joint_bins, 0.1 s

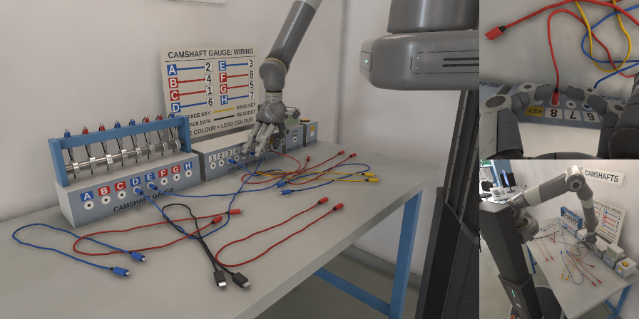R joints 70 62 25 103 -64 30 -74, 410 -394 912, 4 -3 -100, 48 88 0, 21, tips 0 -23 159, 30 123 158, 0 21 160, -30 118 163. Torso joints 986. Base. Camera 230 698 1255, 25 -91 -33, -97 -25 -4

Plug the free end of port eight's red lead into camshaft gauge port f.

129 122 127 137 127 124 132 37 128 128 128 128 128 128 128 128 128 128 130 127 128 128 128 128
